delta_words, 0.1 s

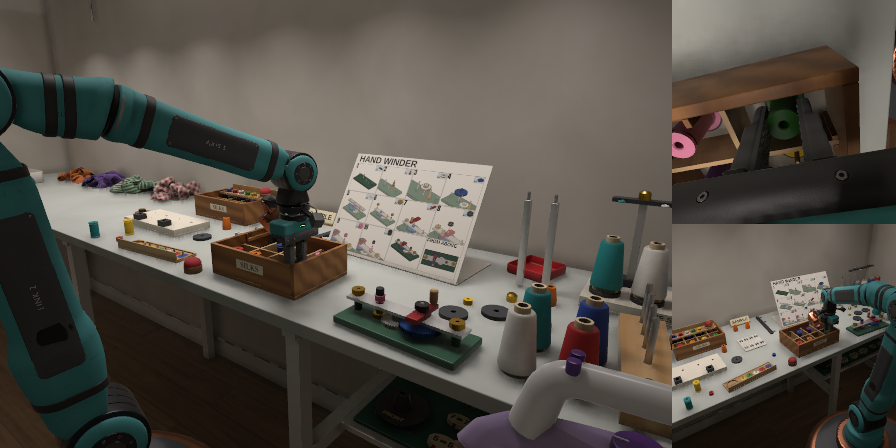R -93 368 959, 0 100 0, -61 0 -79, 25. Base. Camera 1220, 0 26 96, 100 1 0

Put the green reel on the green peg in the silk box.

R left 1 tipaway 0 open 11 B500500500
